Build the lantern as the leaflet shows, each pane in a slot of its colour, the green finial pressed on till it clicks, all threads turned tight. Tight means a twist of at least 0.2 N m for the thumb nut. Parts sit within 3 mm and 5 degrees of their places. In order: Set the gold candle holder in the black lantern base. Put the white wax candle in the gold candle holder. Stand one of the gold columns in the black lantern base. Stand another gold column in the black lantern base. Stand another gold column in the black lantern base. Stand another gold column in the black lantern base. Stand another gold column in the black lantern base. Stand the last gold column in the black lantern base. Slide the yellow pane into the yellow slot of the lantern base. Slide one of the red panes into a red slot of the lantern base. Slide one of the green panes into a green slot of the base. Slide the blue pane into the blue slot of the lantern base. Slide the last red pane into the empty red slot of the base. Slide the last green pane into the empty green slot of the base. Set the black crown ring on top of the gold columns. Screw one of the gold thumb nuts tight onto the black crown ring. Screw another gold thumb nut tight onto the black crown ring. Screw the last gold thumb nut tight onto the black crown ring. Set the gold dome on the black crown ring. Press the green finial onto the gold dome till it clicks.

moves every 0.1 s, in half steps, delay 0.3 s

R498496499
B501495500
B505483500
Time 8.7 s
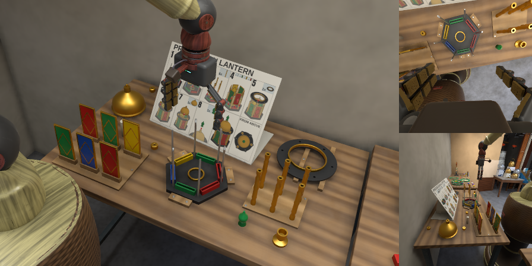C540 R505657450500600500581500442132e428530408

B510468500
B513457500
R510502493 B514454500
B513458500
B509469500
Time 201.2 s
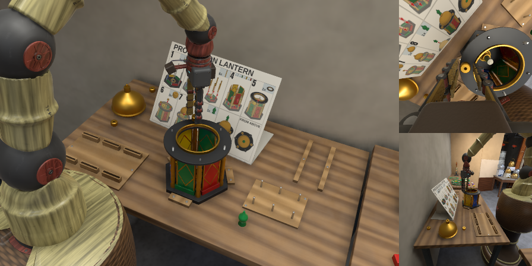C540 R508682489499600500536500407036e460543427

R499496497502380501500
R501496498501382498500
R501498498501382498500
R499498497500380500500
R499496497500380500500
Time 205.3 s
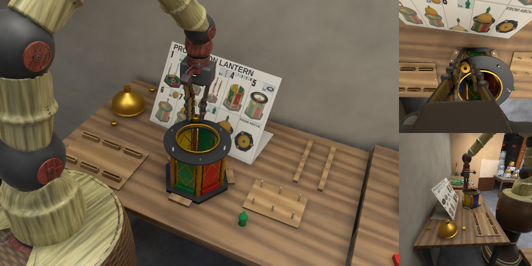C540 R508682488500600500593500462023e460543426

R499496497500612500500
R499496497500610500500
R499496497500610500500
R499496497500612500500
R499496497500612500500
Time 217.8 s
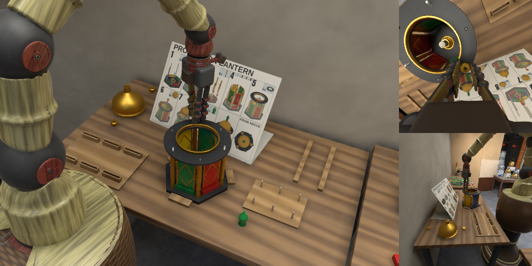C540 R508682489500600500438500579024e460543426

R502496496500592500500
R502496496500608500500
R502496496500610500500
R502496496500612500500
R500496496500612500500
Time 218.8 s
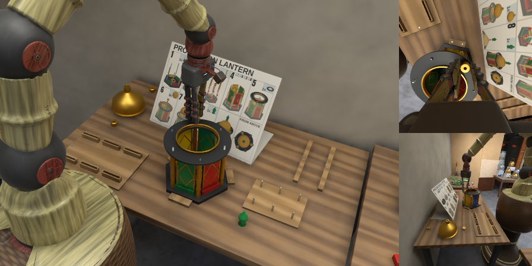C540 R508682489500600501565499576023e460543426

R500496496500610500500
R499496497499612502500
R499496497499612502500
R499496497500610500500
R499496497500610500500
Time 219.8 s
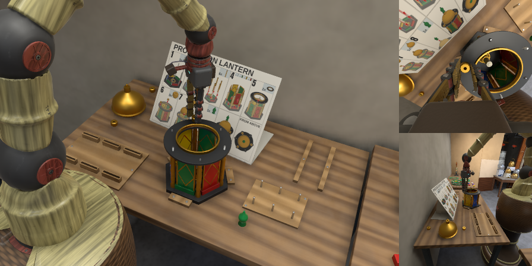C540 R508682488500600500523500403023e460543426

R501496498500610500500
R501496498500612500500
R501496498500612500500
R501496498500610500500
R501496498500610500513
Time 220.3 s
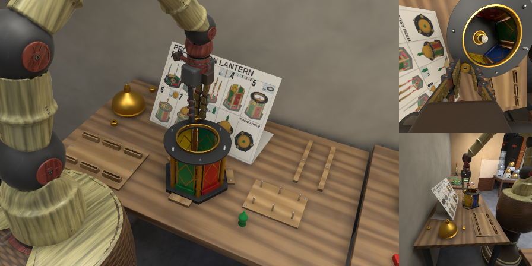C540 R508682488500600501428500431023e460543426

R501496498500612500500
R501496498500604500500
R502496496500564500500
R502498496499522502500
hold
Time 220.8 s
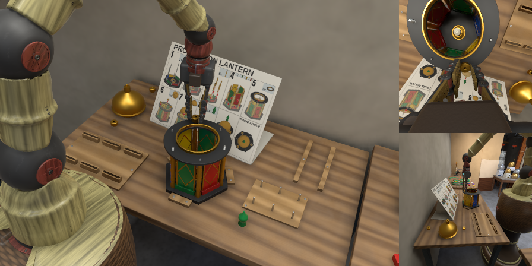C540 R508682489500600501404500528025e460543426

hold
hold
hold
hold
R499496497501450498500
R499496497501400498500
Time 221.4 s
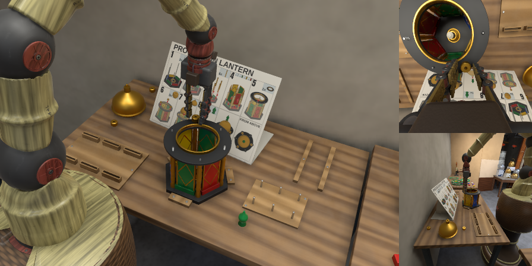C540 R508682489500600500411499545036e460543426

R499496497502382501500
R499498497501382503500
R501498498500382500500
R501498498501382498500
R499496497500380500500
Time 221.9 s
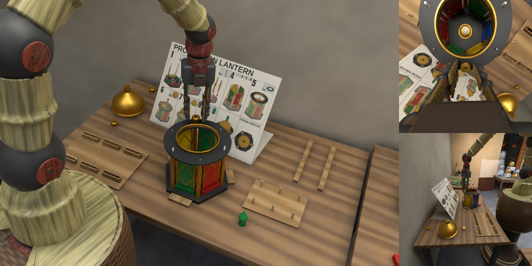C540 R508682488500600501403500477036e460543426

R500496496500380500500
R501496498502382501500
R499496497500382500500
R502496496500382500500
R499498497500380500500
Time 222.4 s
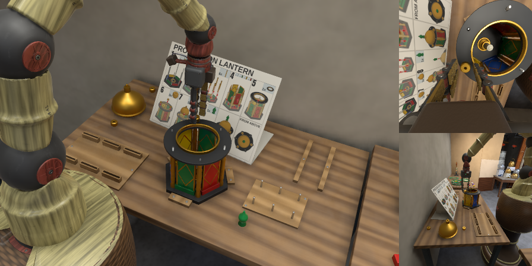C540 R508682488500600500479500402036e460543426

R499498497502380501500
R499496497502382501500
R502496496500382500500
R502496496501380498464
R501498498501380498500
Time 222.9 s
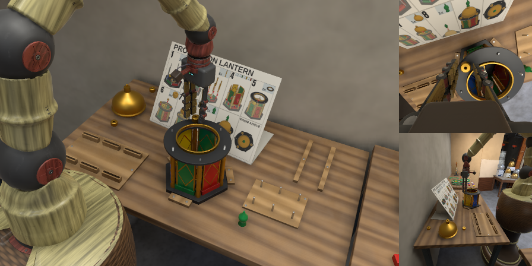C540 R508682489499600501579501438036e460543426

R499496497500390500500
R499496497500432500500
R501496498500476500500
R499498497
R499498497
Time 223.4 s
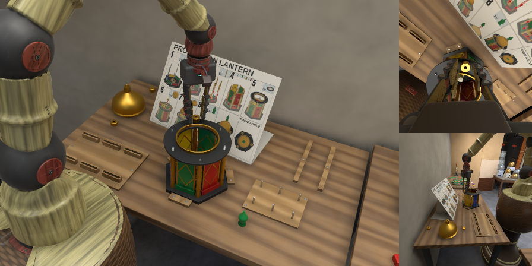C540 R508682488500600500593500538029e460543426

hold
hold
R499498497502544501500
R499498497500588500500
R499498497500604500500
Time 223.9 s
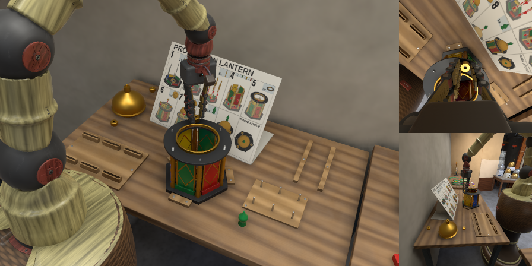C540 R508682488500600500591500542023e460543426

R499498497500604500500
R499498497500606500500
R501498498500606500500
R501498498500606500500
R501498498500602500500
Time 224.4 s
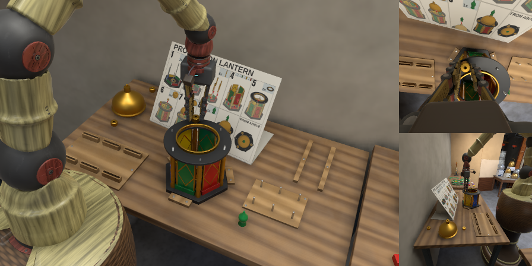C540 R508682488500600500593500462023e460543426

R501498498500582500500
R501498498500560500500
R501498498500552500500
R501498498500550500500
R501498498500550500500
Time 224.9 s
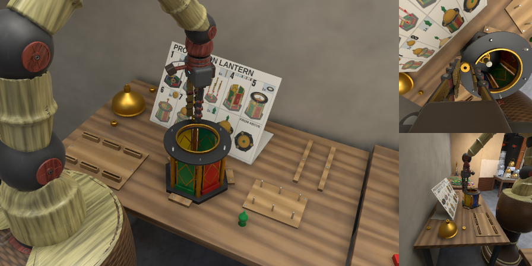C540 R508682488500600500530500405023e460543426

R501498498500550500500
R501498498500548500500
R501498498500548500500
R501498498500550500500
R503498499500550500500
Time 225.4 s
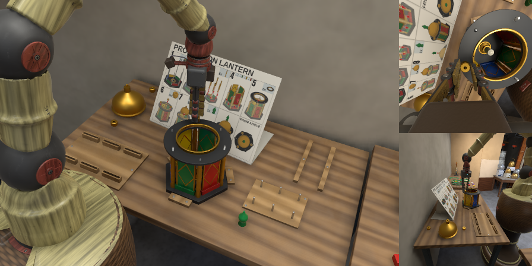C540 R508682488500600501483500401023e460543426

R503498499500550500500
R503498499500550500500
R502498496500550500500
R502498496500548500500
R501498498500488500500
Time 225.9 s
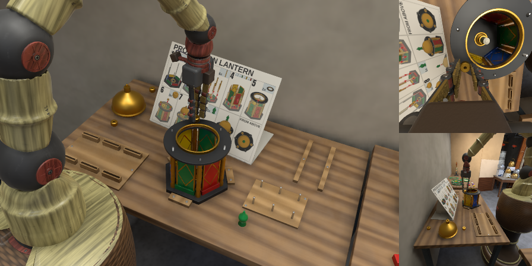C540 R508682488500600500441500420023e460543426

hold
hold
hold
hold
R502496496500518500500
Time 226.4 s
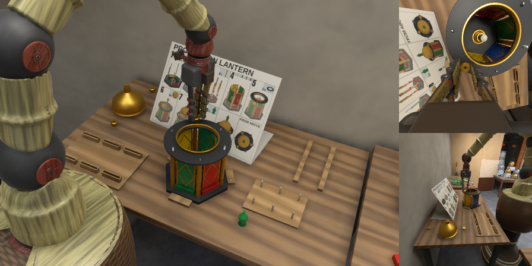C540 R508682489499600500433500425023e460544427

R502496496500538500500
R502496496500530500500
hold
hold
R500496496501502498517
hold
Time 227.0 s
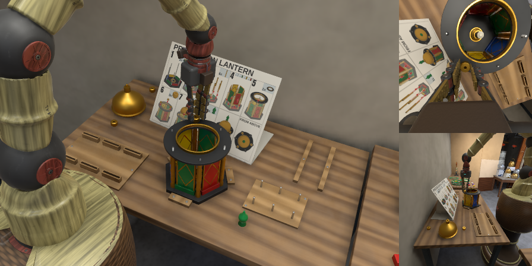C540 R508682489499600500422499438023e460544426

R500496496500502500500
hold
hold
R501498498
hold
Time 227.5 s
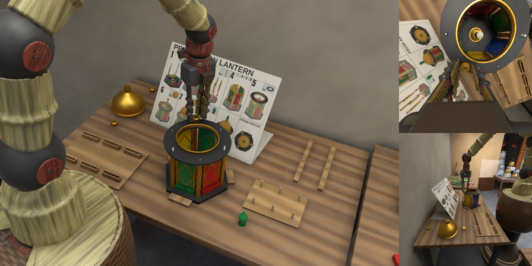C540 R508682488499600500421499439032e460543426

hold
hold
R498470499500498500500
R490450502500494500506
R457472522500474500500
R422512541500452500500
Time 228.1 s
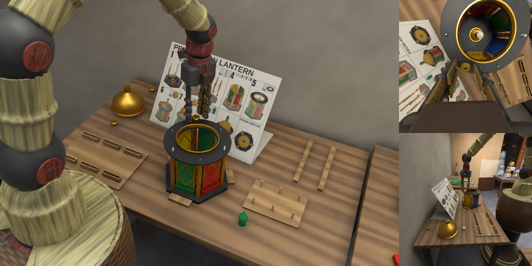C540 R508682488499600500421500439040e460543426

R406536551500434500500
R405546553500424500500
R409550550502414501500
R409550549502408501500
R410550547502404501500
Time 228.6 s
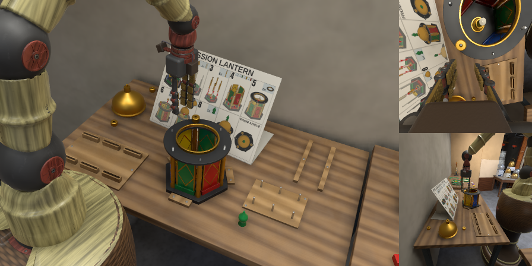C540 R494680496500600500445500417044e453542429

R411552545501402503500
R412552548503402503500
R412550548504404502500
R412552548502408501500
R409554549502412501500
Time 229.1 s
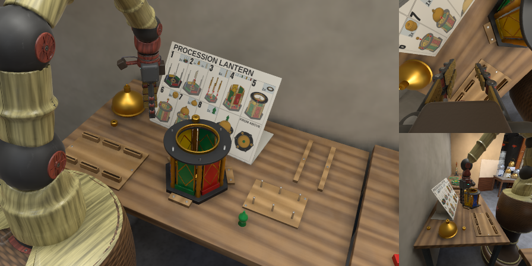C540 R469695511501600499527499404046e446550443

R412556548503422503500
R418554544503434503500
R439544532502454501500
R460532519502472501500
R481514509503486503500
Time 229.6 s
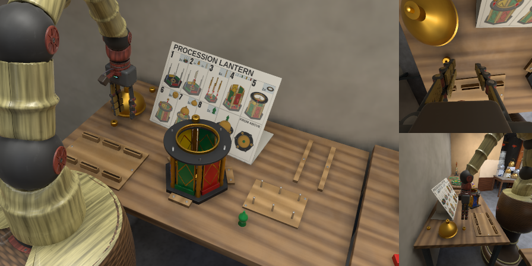C540 R445710525501600500589499455046e436561457

hold
R501496498502500501500
hold
hold
hold
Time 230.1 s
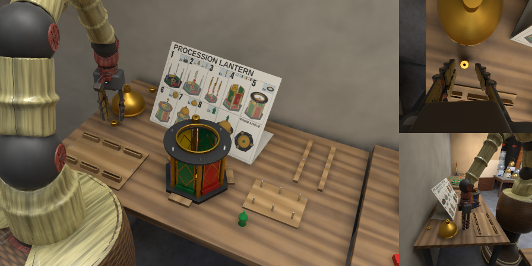C540 R435718530500600500598501479046e431567463

hold
R498510499500502500500
R496522500
R496526498
R498520499
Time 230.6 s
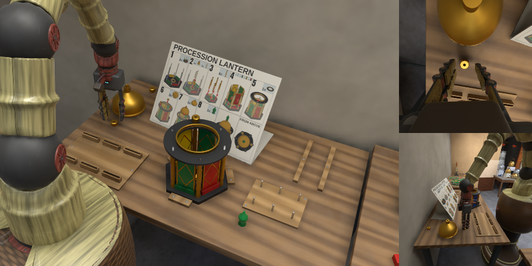C540 R435718530500600501598500479046e431567463

R500510496
hold
hold
R501496498502502501469
hold
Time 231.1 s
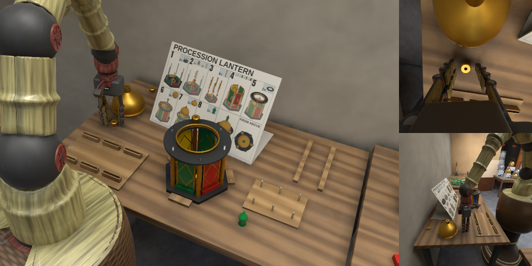C540 R434724531500600500598500478046e431571466

R501496498500500500500
hold
hold
hold
hold
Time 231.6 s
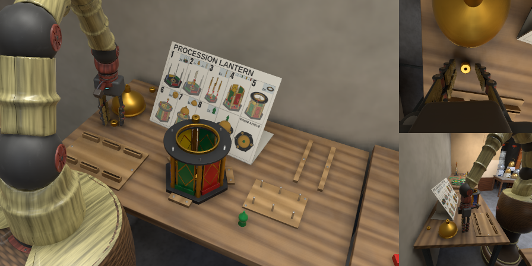C540 R435724531500600501597501477044e431571466

hold
hold
hold
hold
hold
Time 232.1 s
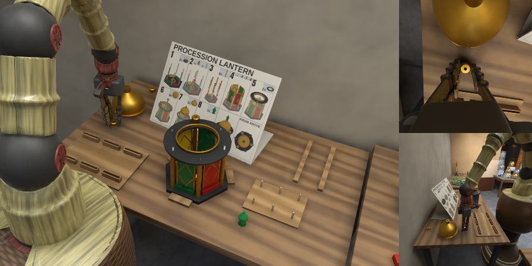C540 R435724531500600501597501477023e431571466

hold
hold
R503476493500494500500
R508454486500486500500
R524436467500472500500
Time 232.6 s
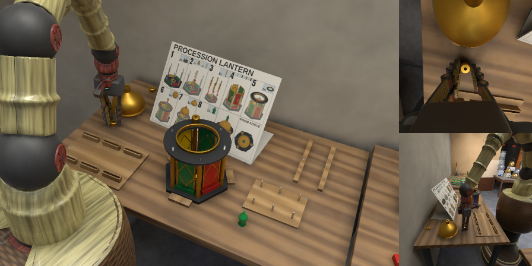C540 R435724531500600501597501477023e431571466

R540428446500456500500
R552428429500442500500
R561432420498430499500
R565440415496420498500
R565444415496414498500
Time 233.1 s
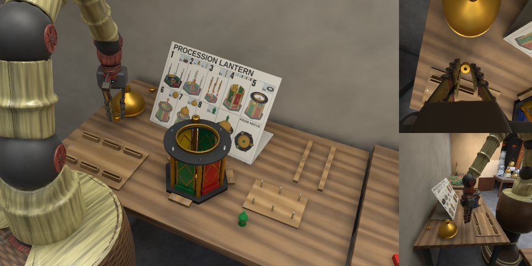C540 R441710522499600502600501504023e434561457

R565448411498408499500
R568448410498406499500
R568450410498406499500
R568450410499406497500
R568452410499406497500
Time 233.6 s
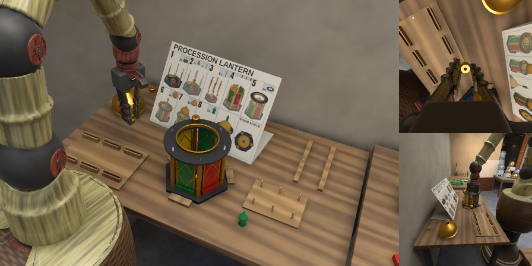C540 R458695500499600501567500574023e440546437

R568452410499410497500
R570452411498416499500
R570454411498424499500
R570458411497434497500
R565468415497446497500
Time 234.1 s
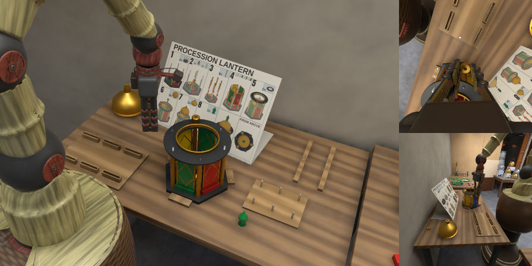C540 R474683478500600502496498600023e443536415

R545492439498464499500
R525516470498482499500
R509518489
hold
hold
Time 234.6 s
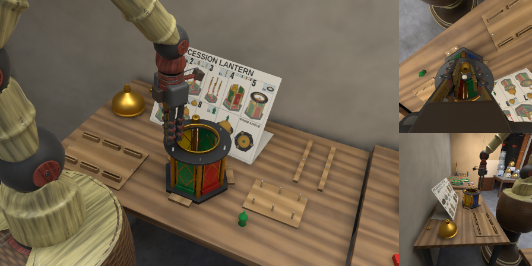C540 R491676456499600501443499582023e442532401

hold
hold
hold
hold
R501500498
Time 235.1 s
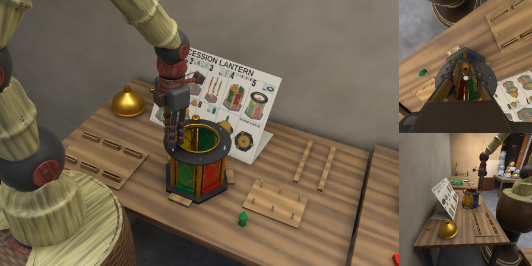C540 R492678455500600500442500581023e443533402

hold
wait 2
R501498498
R501502498
R501504498
R499506497
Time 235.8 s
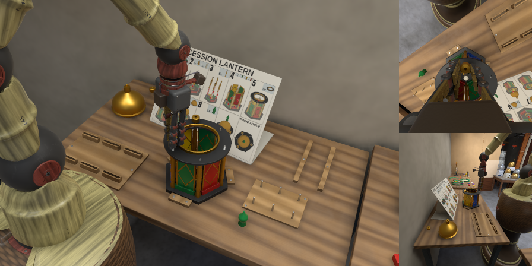C540 R492678455500600500442500581023e443533402

R499506497
R499508497
R501508498
R501508498
R501504498
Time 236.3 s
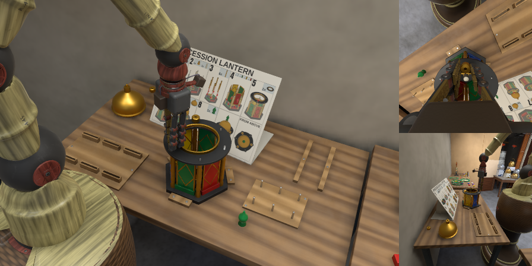C540 R492680455500600500442500581023e445534403

R501496498
hold
hold
hold
hold
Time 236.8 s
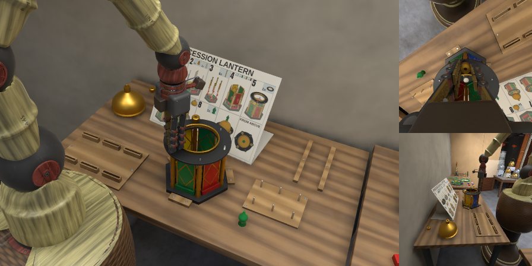C540 R492682455500600500442500581023e446534405

hold
R501498498501546498500
R501498498501592498500
R501498498500608500500
R501498498500610500500
R501498498501612498500
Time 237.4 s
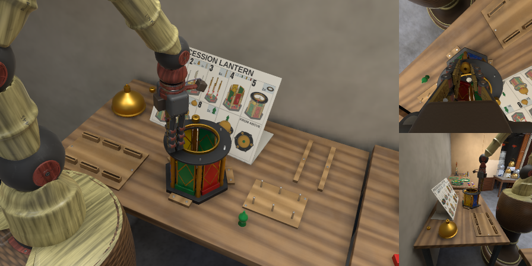C540 R492682455500600500453500588023e445534404

R502498496501610498500
R502498496500610500500
R500498496500612500500
R500498496501612498500
R500498496500610500500
